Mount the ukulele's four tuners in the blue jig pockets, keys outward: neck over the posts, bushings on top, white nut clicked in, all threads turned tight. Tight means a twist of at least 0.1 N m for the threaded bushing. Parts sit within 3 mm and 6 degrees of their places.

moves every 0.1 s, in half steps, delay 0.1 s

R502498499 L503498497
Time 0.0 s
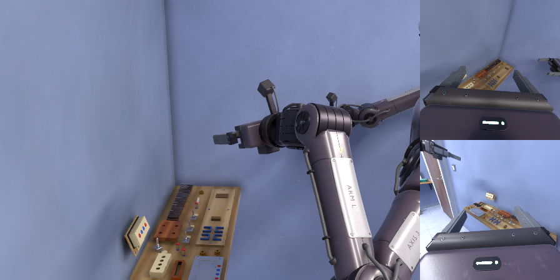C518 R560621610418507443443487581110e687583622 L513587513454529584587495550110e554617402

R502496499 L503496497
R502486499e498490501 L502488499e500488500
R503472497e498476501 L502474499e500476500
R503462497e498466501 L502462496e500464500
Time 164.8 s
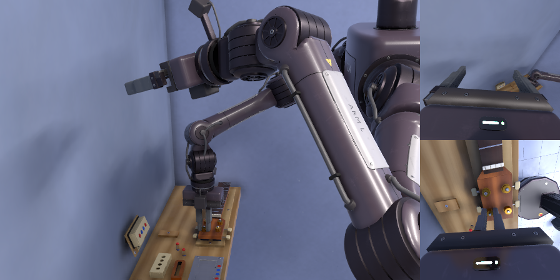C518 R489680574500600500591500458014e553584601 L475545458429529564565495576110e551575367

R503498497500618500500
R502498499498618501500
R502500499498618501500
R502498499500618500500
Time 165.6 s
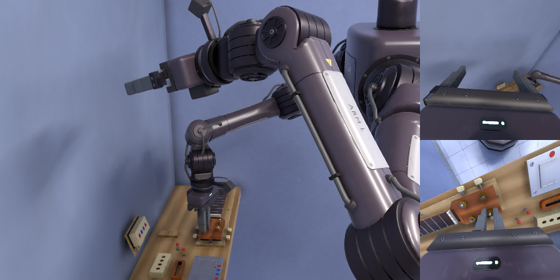C518 R489680574500600500445501416014e556592599 L475545458429529564565495576110e551575367

hold
R503500500500500500500
hold
hold
hold
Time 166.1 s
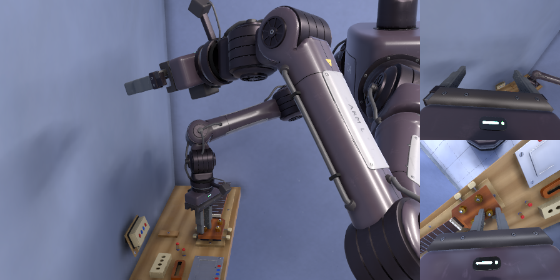C518 R489680573500600500440500420025e556592599 L475545458429529564565495576110e551575367

hold
R501498502500450500500
R501498502500400500500e487480506
R501498502500384500500
R502498499500382500500
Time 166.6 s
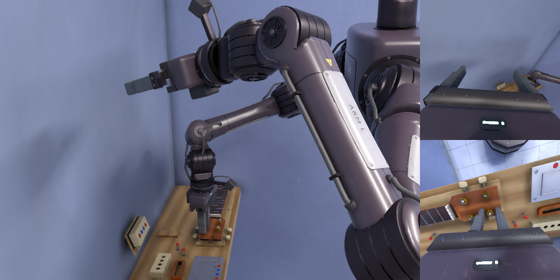C518 R489680574500600500494500400025e555589600 L475545458429529564565495576110e551575367

R503498497500382500500
R503498500500382500500
R501498502500382500500
R503498500500380500500e487476503
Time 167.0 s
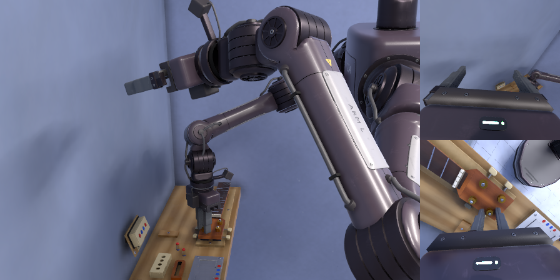C518 R489680573500600500574500433025e553585601 L475545458429529564565495576110e551575367

R503498500498382501500
R501498502498382501500
R503500500500382500500
R502498499501382502500
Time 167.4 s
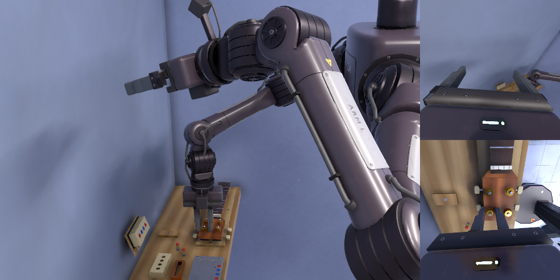C518 R489680574500600500599500516025e551580602 L475545458429529564565495576110e551575367

R502498499500380500500
R503498500500382500500
R503498500500382500500e483476498
R503500500500382500500
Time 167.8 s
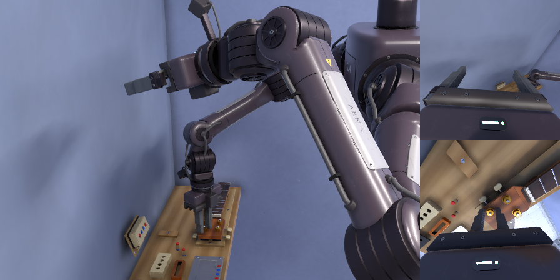C518 R489680573500600500549500587025e548576602 L475545458429529564565495576110e551575367

R502498499500382500500
R502498499500382500500
R503498500500382500500
R503498500498380501500
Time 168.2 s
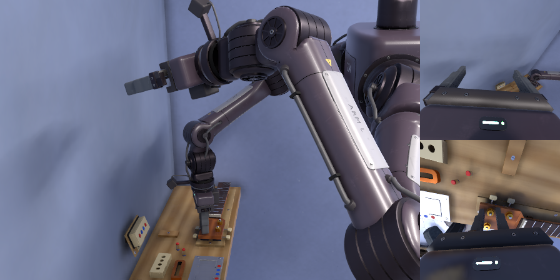C518 R489680573500600501462500593025e546572602 L475545458429529564565495576110e551575367

R503498500500380500500
R501498502500390500475
R502500499500432500500
R503500500500476500500
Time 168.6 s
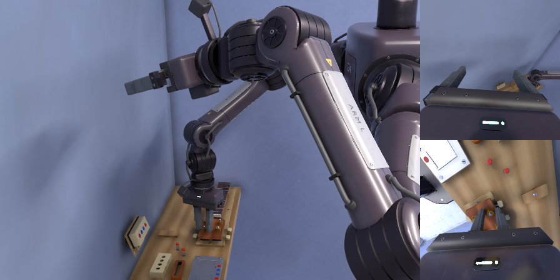C518 R489680573500600500410500543023e544568601 L475545458429529564565495576110e551575367

hold
hold
hold
R503498500500510500500
R503498500500550500500
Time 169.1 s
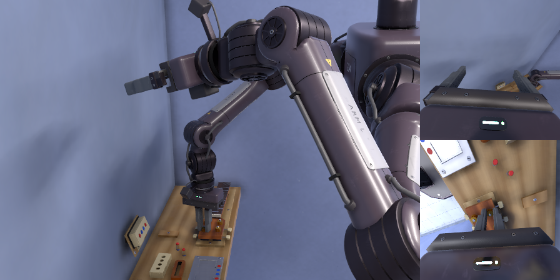C518 R489680573500600500409500542014e544568601 L475545458429529564565495576110e551575367

R503498500500594500500e504514499
R503498500500614500500
R503498500500618500500
R504498499500618500500
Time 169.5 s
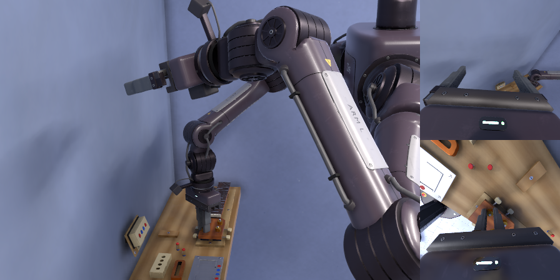C518 R489680573500600500457500590014e546572602 L475545458429529564565495576110e551575367

R504498499500618500500
R504498499500618500500
R504498499500620500500
R504498499500620500500
